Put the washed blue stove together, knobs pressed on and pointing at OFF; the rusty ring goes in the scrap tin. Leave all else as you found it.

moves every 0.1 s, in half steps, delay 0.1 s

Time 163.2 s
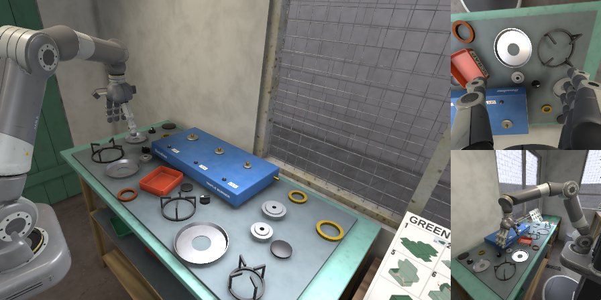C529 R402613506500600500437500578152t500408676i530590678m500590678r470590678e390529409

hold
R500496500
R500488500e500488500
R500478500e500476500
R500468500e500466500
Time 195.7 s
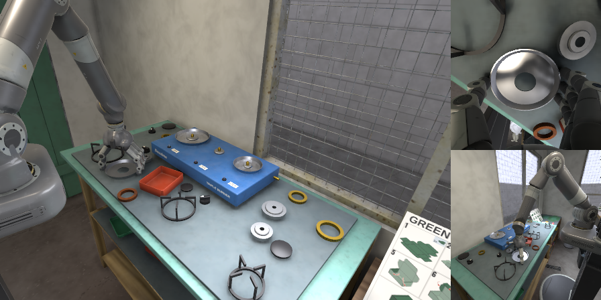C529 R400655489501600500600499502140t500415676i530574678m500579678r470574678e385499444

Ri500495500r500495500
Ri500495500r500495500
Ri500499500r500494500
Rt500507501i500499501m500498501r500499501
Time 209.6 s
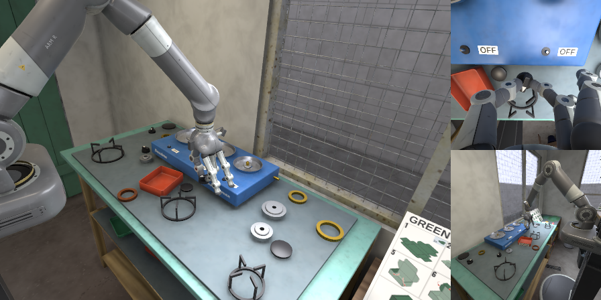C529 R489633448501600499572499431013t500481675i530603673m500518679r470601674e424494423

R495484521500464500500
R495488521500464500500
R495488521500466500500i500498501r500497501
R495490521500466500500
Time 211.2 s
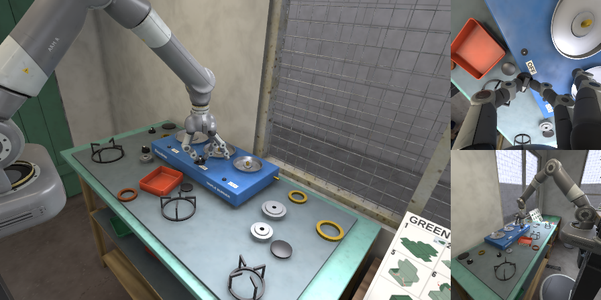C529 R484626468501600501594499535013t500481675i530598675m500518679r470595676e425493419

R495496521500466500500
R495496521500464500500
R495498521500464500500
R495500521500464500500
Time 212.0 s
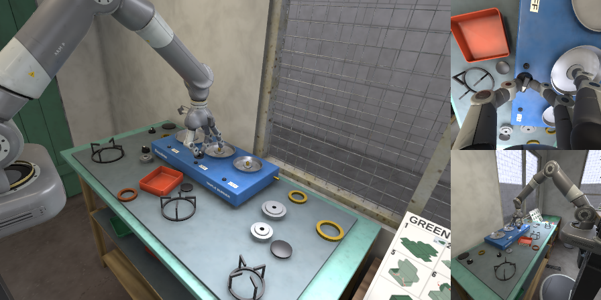C529 R482625477501600501562499579013t500481675i530598675m500518679r470595676e428495420

R499504504500494500500
hold
R500500500
hold
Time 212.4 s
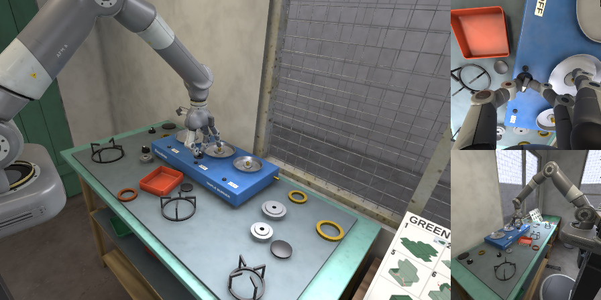C529 R482626478501600501556499583013t500481675i530598675m500518679r470595676e429496420

hold
R491510506500492500500
R485520511500486500500
R485524511500486500500
R489524509501490498500
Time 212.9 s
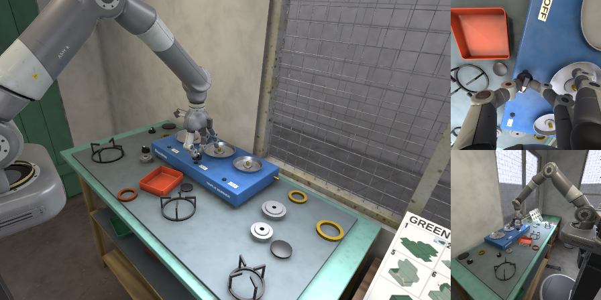C529 R480629480500600501550499586013t500481675i530598675m500518679r470595676e429497421

R495522504
R497518501
R500516500
R500516500
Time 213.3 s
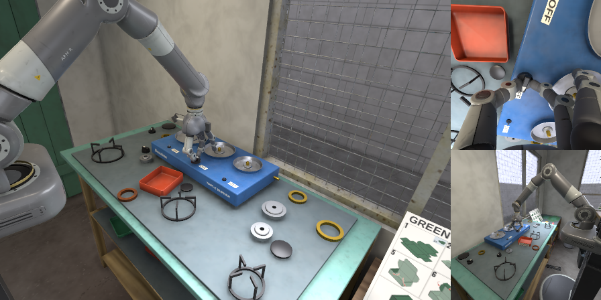C529 R479634481501600501548499588013t500481675i530598675m500518679r470595676e430499423

R501518498
R501526498
R500530500
R501536498
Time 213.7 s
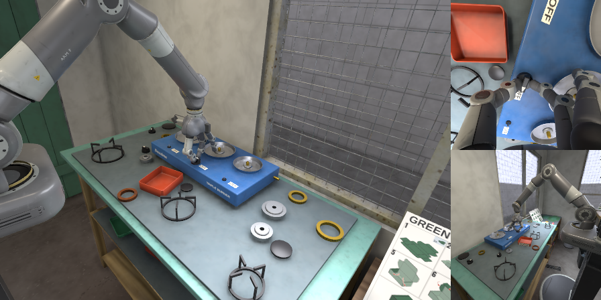C529 R479634481502600502548498588014t500480675i530598675m500517678r470595676e431500423

hold
hold
R501524498
R499512497
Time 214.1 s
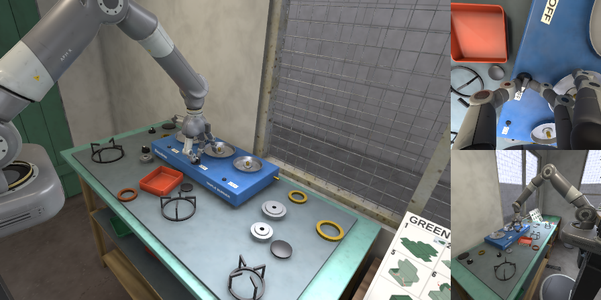C529 R479634481502600502548498588014t500480675i530598675m500517678r470595676e431500424

R499502497
R499494497
R499492497
hold
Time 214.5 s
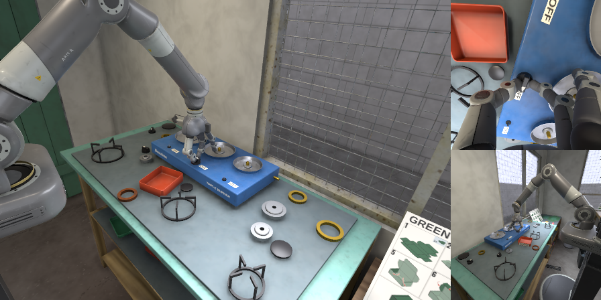C529 R479634481501600502548498588014t500480675i530598675m500517678r470595676e430499423

R501494498499500502500
hold
hold
R500496500t500521491m500466482
R500500500t500511495i500506496m500478489r500508496
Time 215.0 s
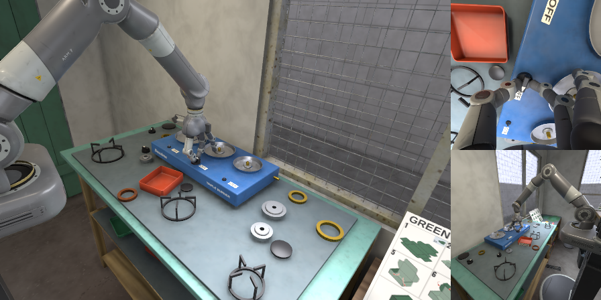C529 R479634481501600502548498588014t500480675i530598675m500517678r470595676e431499423

Rt500492499i500518488m500503497r500517491
Rt500479501i500520487m500521500r500522487
Rt500476501i500519487m500525500r500519487
R499498497i500513490r500514489
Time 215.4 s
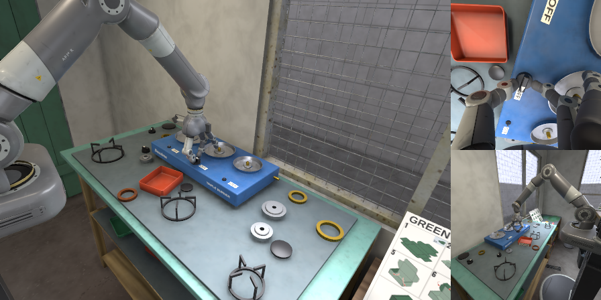C529 R479634481501600501548499588033t500470675i530615664m500526677r470613666e431500423

R498486499t500491500i500507494m500509500r500509492
R495470497500498500500t500497500
R474462485502492504500
R448466469504486508500
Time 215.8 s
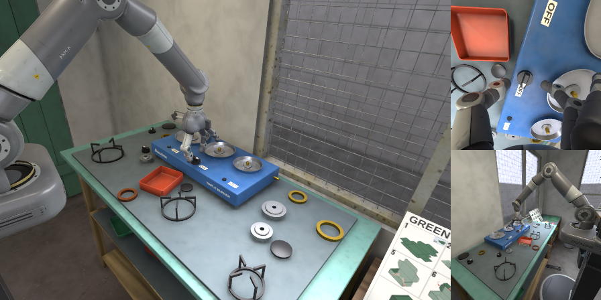C529 R478630480500600502546498589060t500457676i530624657m500541678r470624657e429498422

R427486457505478511500
R414510448504474515500
R408526446505474518500
R410530447506472516500
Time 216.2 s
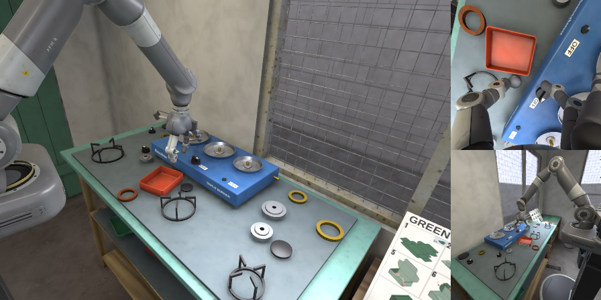C529 R461628470491599505531498595060t500457676i530625657m500541678r470624657e426490412

R411532446504472515500
R410532447501474516500
R409532449500474517500
R412532449500474517500
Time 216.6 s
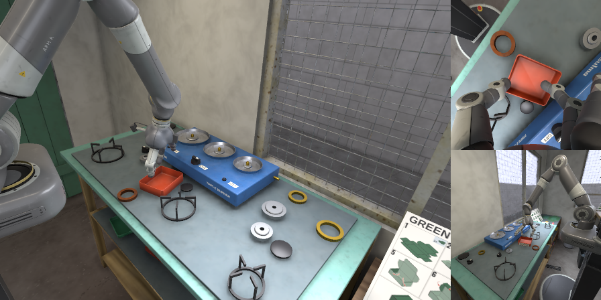C529 R440635459479598504510498599060t500457676i530625657m500541678r470624657e427487406

R414536448500474517500
R421538453499476516500
R442534467499482512500
R466526482500490507500
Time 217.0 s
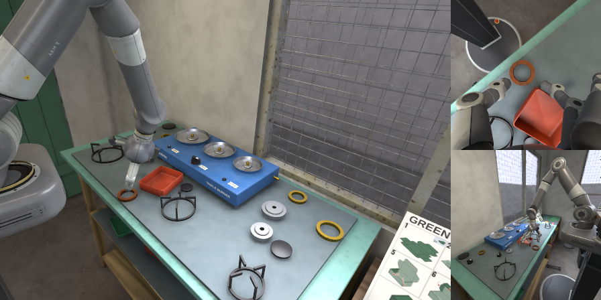C529 R422643448468595499491498600060t500457676i530625657m500541678r470624657e431489404

R487514491
R497504498
hold
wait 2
R500512500
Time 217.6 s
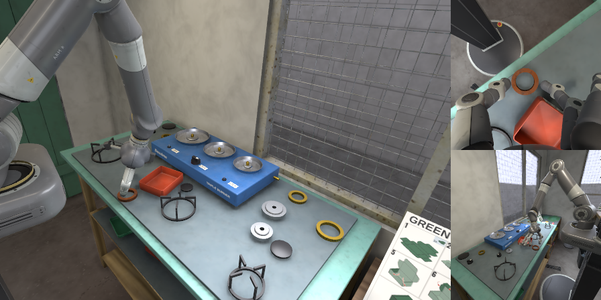C529 R419646447466594498489498599060t500457676i530625657m500541678r470624657e434492405

R500524500
R500526500
R500524500
R500518500
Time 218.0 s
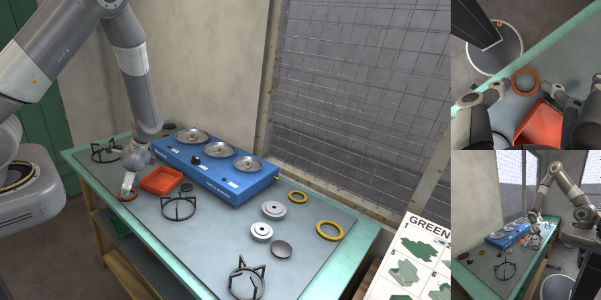C529 R419650447465594498489498599060t500457676i530625657m500541678r470624657e436495408

R500512500
hold
hold
hold
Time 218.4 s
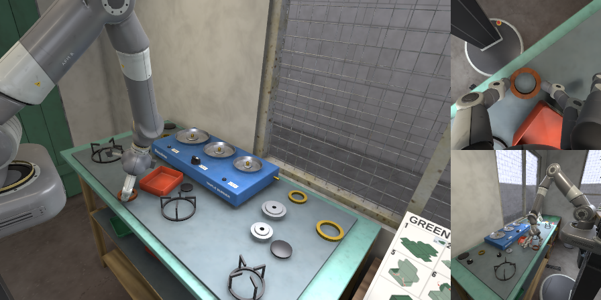C529 R419653447466594498489498599060t500457676i530625657m500541678r470624657e438497409

Rt500505500m500495500
hold
Rt500505500
Rt500505500m500496500
Rt500505500m500496500
Rt500505500m500496500
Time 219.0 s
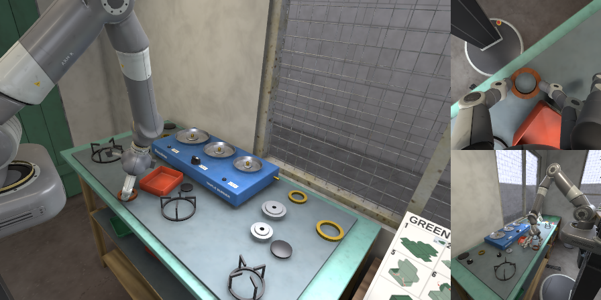C529 R419653447466594498489498599051t500462676i530625657m500536678r470624657e438497409

Rt500505500m500501500
Rt500505500m500501500
Rt500505500
Rt500505500
Rt500505500
Rt500505500
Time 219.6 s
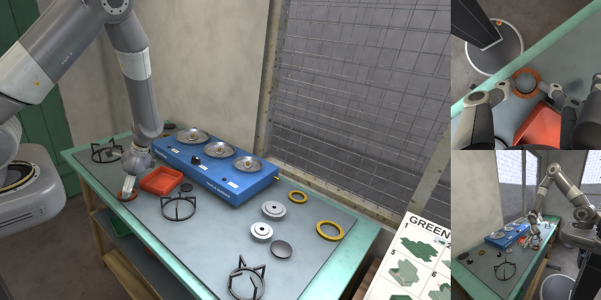C529 R419652446466594498489498599044t500469676i530625657m500536678r470624657e438497409

Rt500502499m500497499
Rt500505498i500496503m500490498r500498502
Rt500509497i500493506m500484496r500495505
Rt500511497i500493506m500482496r500493506
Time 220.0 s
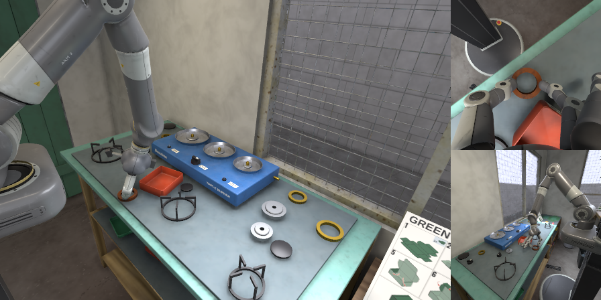C529 R419652447466594498489498599043t500470676i530623658m500537678r470624657e438497409

Ri500492506r500492506
Ri500492506r500492506
Ri500492506r500492506
Ri500492505r500492505
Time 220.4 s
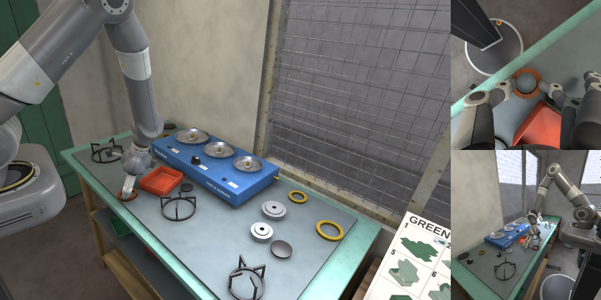C529 R419652447466594498489498599043t500470676i530613666m500537678r470615665e438497409

Ri500492505r500492505
R500500500i500492505r500492505
R500498500i500492505r500492505
R500490500i500492504r500492505
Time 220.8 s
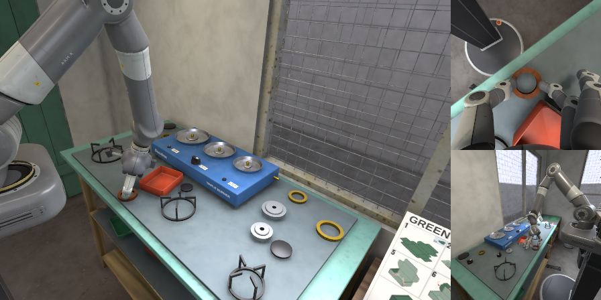C529 R419652447466594498489498599043t500470676i530604672m500537678r470605671e438497409

R500476500r500492504
R508456506500498500500
R524432519500496500500i500497501
R547434537500492500500r500498501
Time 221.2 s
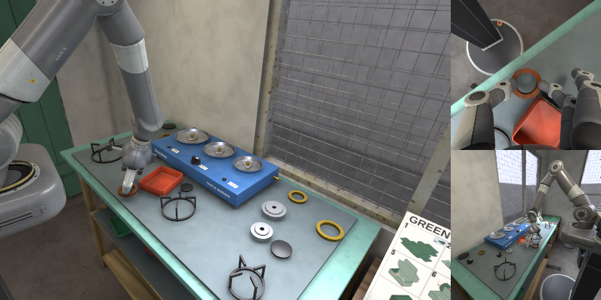C529 R420645448466594498488498599043t500470676i530597675m500536678r470596676e435493406

R570458553502486501500
R584484565503484502500
R585502566503484502500
R569512555502486501500
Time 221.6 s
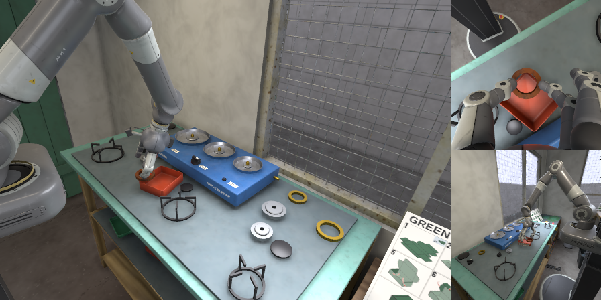C529 R436637460466594496478496597043t500470676i530595676m500536678r470595676e435493406

R545518536501492498500
R524516519501496498500
R508506506
hold
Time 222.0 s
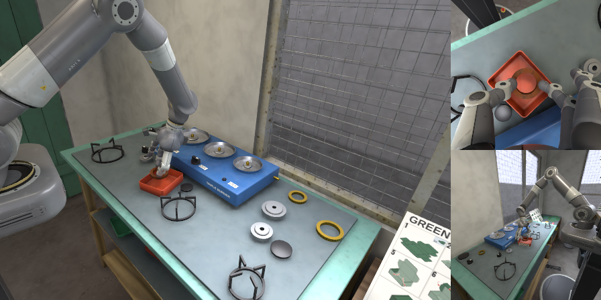C529 R445641467465594495472495596043t500470676i530595676m500536678r470595676e442501411

hold
hold
hold
R499512502
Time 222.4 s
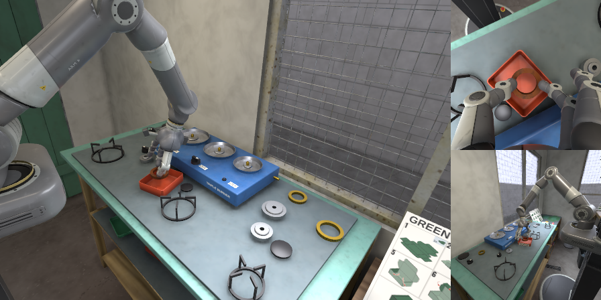C529 R445640467466594495472495596043t500470676i530595676m500536678r470595676e442501411

R499526502
R499536502
R500536500
R500528500
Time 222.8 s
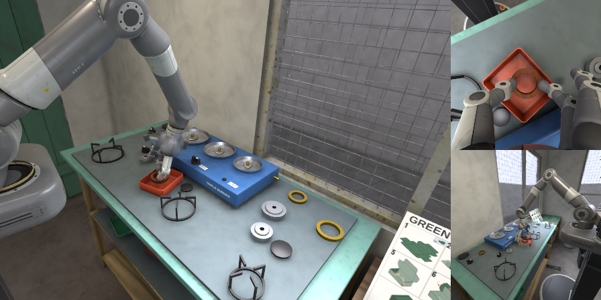C529 R445647467466594495472495596043t500470676i530595676m500536678r470595676e444504413

R501520498
R501514498
R500510500
R500504500
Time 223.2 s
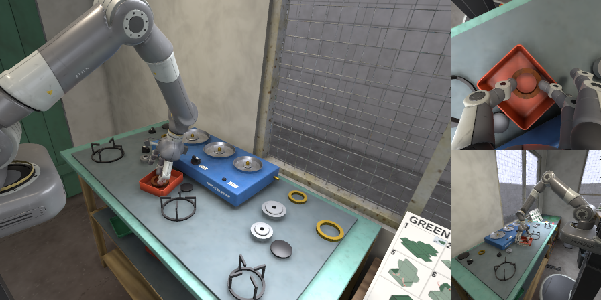C529 R445651467466594495472495596043t500470676i530595676m500536678r470595676e446508415

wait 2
Rt500508497i500503499m500484496r500503499
Rt500498499i500514493m500494498r500514492
Rt500488500i500522487m500504500r500523486
Rt500484500i500521487m500508500r500520487
